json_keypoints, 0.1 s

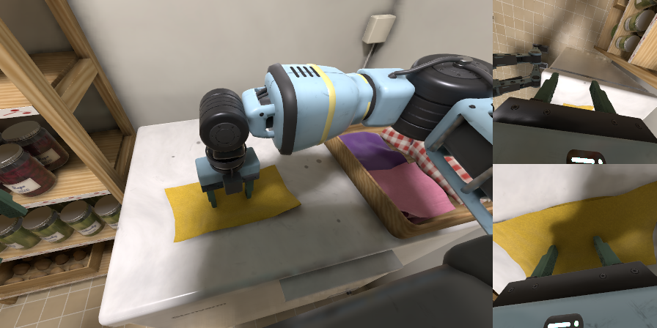R 457 -53 13, 1 0 -100, 3 -100 0, 69. L 398 262 143, 0 0 -100, 100 -1 0, 60. Base. Camera 209 -21 397, 65 -18 -74, -26 -96 0
{"right": {"points": [455.9, -52.5, 133.5, 455.3, -8.2, 13.4, 458.2, -96.9, 13.5]}, "left": {"points": [397.7, 261.7, 262.6, 438.0, 261.8, 142.7, 357.9, 262.3, 142.5]}, "base": [0.0, 0.0, 0.000]}

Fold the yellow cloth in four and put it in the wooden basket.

{"right": {"points": [456.1, -53.2, 128.4, 455.2, -9.1, 8.3, 458.0, -97.8, 8.6]}, "left": {"points": [398.3, 261.6, 262.2, 438.5, 262.0, 142.3, 358.4, 262.3, 142.2]}, "base": [0.0, -0.1, 0.000]}
